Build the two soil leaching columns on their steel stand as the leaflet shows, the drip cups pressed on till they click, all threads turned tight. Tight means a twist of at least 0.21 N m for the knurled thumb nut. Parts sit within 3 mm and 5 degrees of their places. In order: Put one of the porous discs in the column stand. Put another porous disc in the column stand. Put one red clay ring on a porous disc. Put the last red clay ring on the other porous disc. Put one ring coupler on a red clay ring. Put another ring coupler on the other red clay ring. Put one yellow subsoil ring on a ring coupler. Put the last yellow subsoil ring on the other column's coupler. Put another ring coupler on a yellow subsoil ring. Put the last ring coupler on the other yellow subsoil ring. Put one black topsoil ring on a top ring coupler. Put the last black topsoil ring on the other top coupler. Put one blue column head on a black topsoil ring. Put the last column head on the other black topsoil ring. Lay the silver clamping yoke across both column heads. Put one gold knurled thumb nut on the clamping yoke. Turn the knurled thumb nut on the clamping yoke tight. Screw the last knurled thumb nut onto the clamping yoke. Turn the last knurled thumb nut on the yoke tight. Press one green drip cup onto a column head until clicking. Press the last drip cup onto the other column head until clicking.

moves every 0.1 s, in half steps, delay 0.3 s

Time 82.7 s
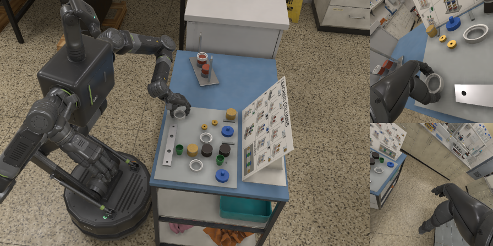C549 R441716388500600500595500468096t515488623i521606624m504606625r487607622l472604602e369723373 L505817533500600500407500463053t515487625i524419626m506419625r490460564l479461558e483768603

Lr500500497l500500498
Lt500485498r500500497l500500498
hold
L501490503r500499498l500499498
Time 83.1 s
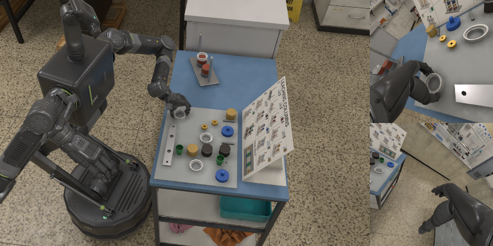C549 R441716388500600500595500468096t515488623i521606624m504606625r487607622l472604602e369723373 L505817533500600500407500463052t515487624i524419625m506420625r490460561l479461555e483768603

L502474505
L509460519
L520458544r499499499l500499499
L531462575e473434571
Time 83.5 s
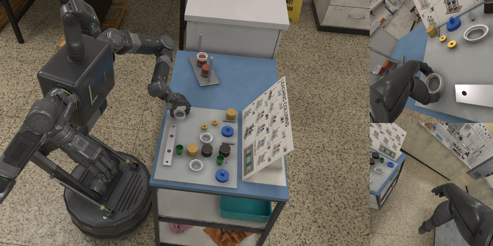C549 R441716388500600500595500468096t515488623i521606624m504606625r487607622l472604602e369723373 L505816533500600500407500463052t515487624i524419625m506420625r490460558l479460553e483768603

L535466594e455416587
L538466606r500499499l500499499
L536466607
L535466609
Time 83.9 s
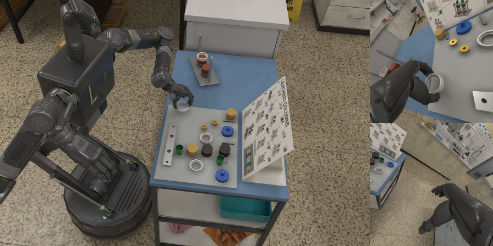C549 R441716388500600500595500468096t515488623i521606624m504606625r487607622l472604602e369724373 L509808543500600500407500463052t515487624i524419625m506420625r490459557l478459551e481760611

L534466611
L532470612
L529474613
L531478614
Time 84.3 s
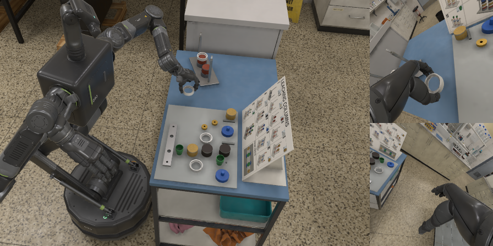C549 R441716389500600500595500468096t515488623i521606624m504606625r487607622l472604602e369723373 L516801565500600500407500463052t515487624i524419625m506420625r490458556l478458551e467741628

L535482614
L547488606e457464509
L560496596
L568502578
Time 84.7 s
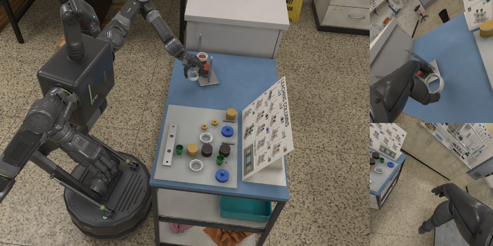C549 R441716389500600500595500468096t515488623i521606624m504606625r487607622l472604602e369723373 L522796588500600500407500463052t515487624i524419625m506420625r490458556l478458551e452724636

L569506561
L556512542
L539518526
L521516511
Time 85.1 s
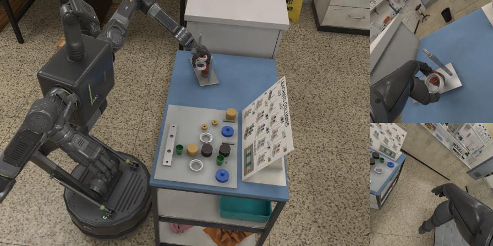C549 R441716389500600500595500468096t515488623i521606624m504606625r487607622l472604602e369724373 L534796606500600499407500463052t515487624i524419625m506420625r490458556l478458551e447720637

L509508504
hold
hold
hold
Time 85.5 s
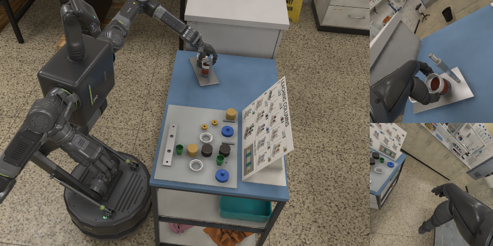C549 R441716389500600500595500468096t515488623i521606624m504606625r487607622l472604602e369724373 L541799611500600499407500463052t515487624i524419625m506420625r490458556l478458551e451723636

hold
hold
L502498496
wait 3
L501500498
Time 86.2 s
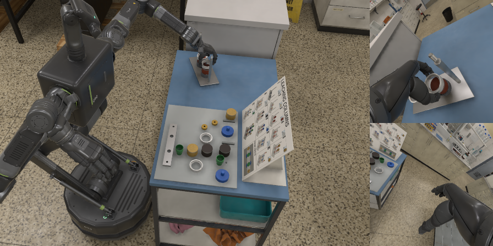C549 R441716389500600500595500468096t515488623i521606624m504606625r487607622l472604602e369724373 L541799611500600500407500463052t515487624i524419625m506420625r490458556l478458551e451724636

L501504498
L501508498t502485498r500499500
L500510500
L500510500
L501510498
L501510498
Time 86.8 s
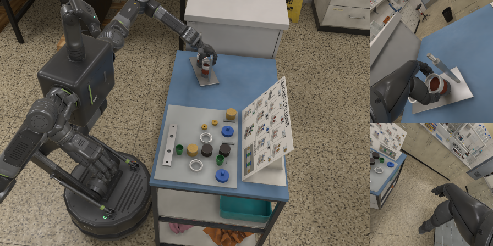C549 R441716389500600500595500468096t515488623i521606624m504606625r487607622l472604602e369724373 L541800611500600500407500463052t515487624i524419625m506420625r490458556l478458551e452724636

L501508498
hold
L503502499
hold
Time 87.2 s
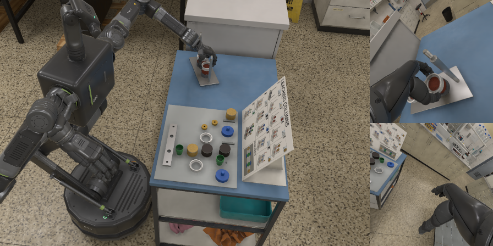C549 R441716389500600500595500468096t515488623i521606624m504606625r487607622l472604602e369724373 L541802611500600500407500463052t516487624i524419625m506420625r490457556l478458551e452725636

hold
L501500498
Lt500485498
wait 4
L502498501
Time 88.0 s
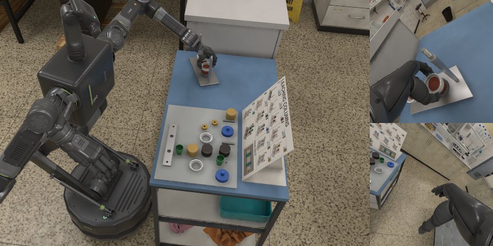C549 R441716389500600500595500468096t515488623i521606624m504606625r487607622l472604602e369724373 L541803611500600500407500463052t516487624i524420625m506420625r490457556l478458551e452725636

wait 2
L502498501t500488499i500506500m500505499
Lt500496500i500502500m500502500
Lt500501500i500499500m500499500
Lt500501500i500499500m500499500
Lt500502500i500498500m500498500
Lt500502500i500498500m500498500
Lt500503500i500497500m500497500
Lt500502500r500501502l500501502
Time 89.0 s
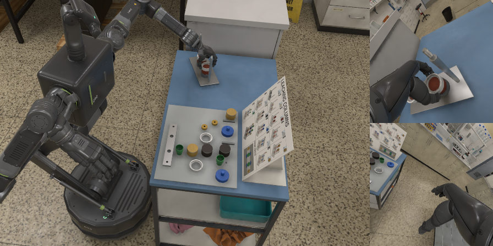C549 R441716389500600500595500468096t515488623i521606624m504606625r487607622l472604602e369724373 L541802611500600500407500463057t516490624i524417625m506418625r490457556l478458551e452725636

L501496498t500502500i500498500m500497500r500503504l500501503
L501482498t500502500i500497500m500497500r500502506l501502506
L501466498t500498500i500501500m500501500r500501508l501502507
L505446489t499498500r500500504l500501503
L511434474502504501500m500502500r500500502l500500502
L520426450502508501500r500500501l500500502
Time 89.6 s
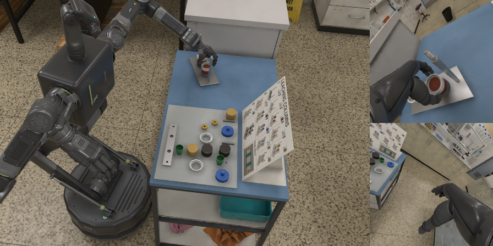C549 R441716389500600500595500468096t515488623i521606624m504606625r487607622l472604602e369724373 L541800611500600500407500463064t516493624i524414625m507414625r490460561l478460555e452724636

L529430430504510502500l501500502
L538444414504512502500r500500501
L544462404505516502500
L548486401506518501500
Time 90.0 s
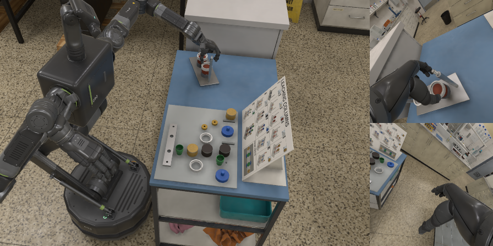C549 R441716389500600500595500468096t515488623i521606624m504606625r487607622l472604602e369723373 L543787605500600501406500466060t515491624i524416625m506416625r490460565l478461559e452724636

L549508399506518501500
L545526397506518501500
L539534397506518501500
L533540399504518500500e561542441
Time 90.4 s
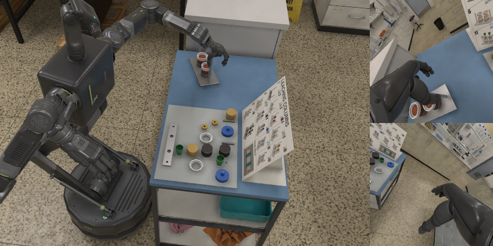C549 R441716389500600500595500468096t515488623i521606624m504606625r487607622l472604602e369723373 L552781586500600505403501477060t515491624i524416625m506416625r490460566l479461560e465735630

L530540397504518500500
L529540399504518500500
L528542397504516500500
L528540401504512500500
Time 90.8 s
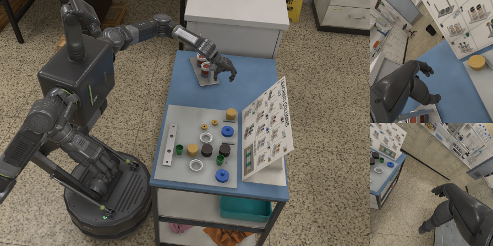C549 R441716388500600500595500468096t515488623i521606624m504606625r487607622l472604602e369724373 L560788566500600508401500489060t515491624i524416625m506416625r490460566l479461560e480746618

L527536405504510500500
L523536418
L519534436500504500500
L511532461
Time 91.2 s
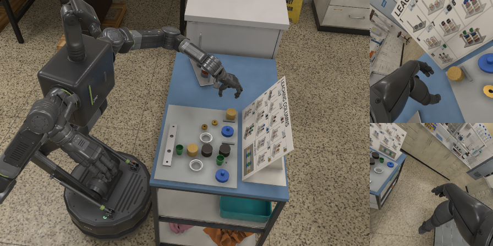C549 R441716388500600500595500468096t515488623i521606624m504606625r487607622l472604602e369723373 L566797545500599512400500499060t515491624i524416625m506416625r490460566l479461560e490754603

L506526481
L501518494e502502495
hold
hold
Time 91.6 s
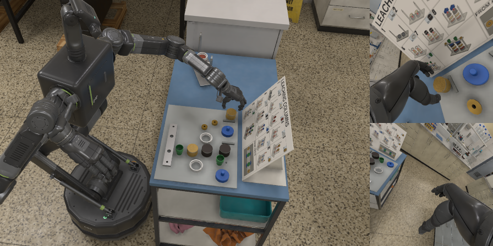C549 R441716388500600500595500468096t515488623i521606624m504606625r487607622l472604602e369723373 L569803534500599513400499502060t515491624i524416625m506416625r490460566l479461560e496758591

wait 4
L498498504
hold
hold
hold
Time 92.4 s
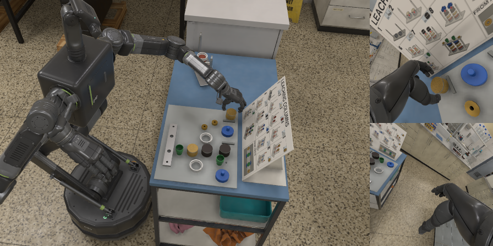C549 R441716388500600500595500468096t515488623i521606624m504606625r487607622l472604602e369724373 L569805533500599512400500502060t515491624i524416625m506416625r490460566l479461560e496758591

L501510503
L501524503
L499534502
L500534500t500498500i500503500m500503500
L500528500t501497500i499502500m500502500
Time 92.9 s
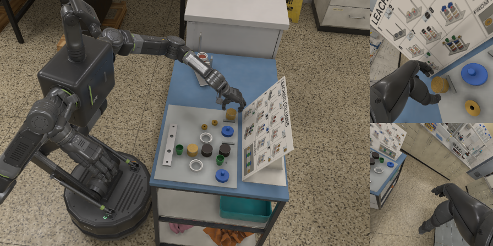C549 R441716388500600500595500468096t515488623i521606624m504606625r487607622l472604602e369724373 L569805533500599512400500502060t515491624i524416625m506416625r490460566l479461560e496759591

L500522500t501492500i499504500m500504500r500500498l500500498
Lt500499500i500501500m500501500r500500501l500501500
L499502502r500500501l500500501
Lt500502500r500500501l500500501
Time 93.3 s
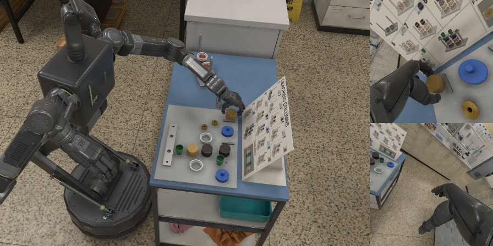C549 R441716388500600500595500468096t515488623i521606624m504606625r487607622l472604602e369724373 L569812533500599512400499502057t515489624i524418625m506418625r490460566l479461560e495761590

Lt500496500i500505500m500505500
hold
Lt500495500i500505500m500505500
Lt500496500i500502500m500505500
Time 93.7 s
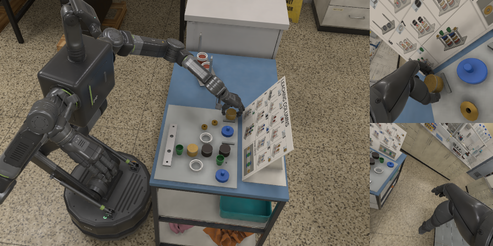C549 R441716388500600500595500468096t515488623i521606624m504606625r487607622l472604602e369724373 L569814533500599512400500502054t515488624i524419625m506419625r490460566l479461560e495762590

Lm500502500
Lt500491499i499505500m500504499r500500498l500500498
Lt501486498i499507499m500506498r500500497l501500497
Li499507499r500500497
Lt501484497i499509498m500508498r500500497l501499497
Lr500500497
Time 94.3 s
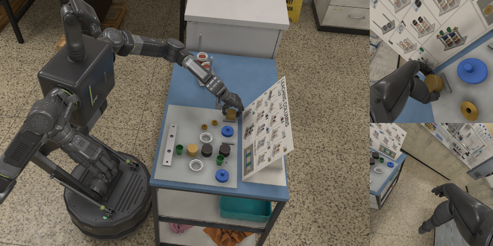C549 R441716388500600500595500468096t515488623i521606624m504606625r487607622l472604602e369724373 L569814533500599512400500502045t515484625i524423626m506424626r490460566l479461559e495762590

Lr500500497l500500498
Lr500500497l500500498
hold
L500494500r500499497l500499498
L499480502
L499460502
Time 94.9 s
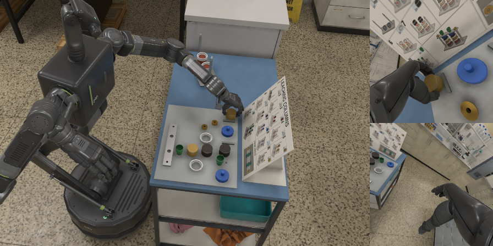C549 R441716388500600500595500468096t515488623i521606624m504606625r487607622l472604602e369724373 L569814533500599512400500502043t515483624i523424625m507425625r490460560l479460554e495762590

L498434510r499499499l500499498
L495414515500498500500
L490398528500496500500e502456529
L486394542500494500500i500508499r500498499
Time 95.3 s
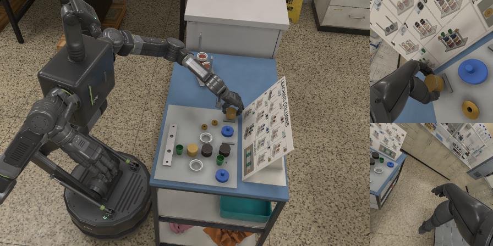C549 R441716388500600500595500468096t515488623i521606624m504606625r487607622l472604602e369724373 L569811534500599512400500502043t515483624i523424625m507425625r490459557l479459552e495761590

L482394556500494500500
L480400565500494500500
L474410578500494500500
L471420590499492502500
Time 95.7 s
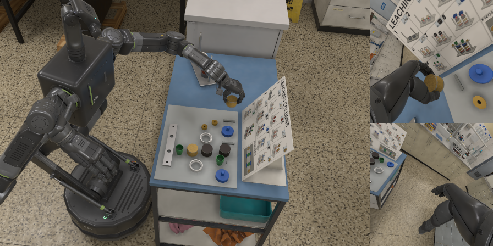C549 R441716388500600500595500468096t515488623i521606624m504606625r487607622l472604602e369723373 L568792539500599512400500499043t515483624i524424625m507425625r490458556l478459551e495753596

L468434602499492502500
L468446608500490500500
L464460611500490500500
L464470613501490503500
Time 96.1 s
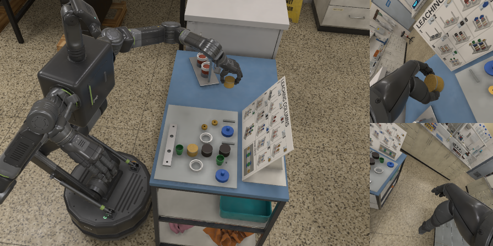C549 R441716388500600500595500468096t515488623i521606624m504606625r487607622l472604602e369724373 L563774553500599512400500495043t515483624i524424625m507425625r490457556l478459551e490746607

L463478615501492503500
L465486614500492500500
L464492617500492500500
L462500617500490500500
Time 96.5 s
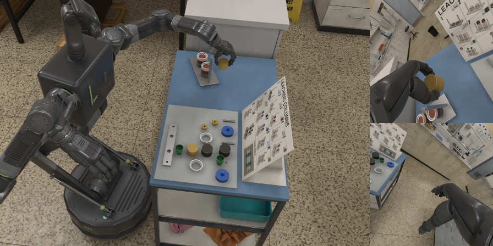C549 R441716388500600500595500468096t515488623i521606624m504606625r487607622l472604602e369724373 L556765576499599512401500488043t515483624i524424625m507425625r490457556l478459551e478739621

L462508612500490500500
L462520612500492500500
L464536607500494500500e420454522
L466552598500494500500e433464514
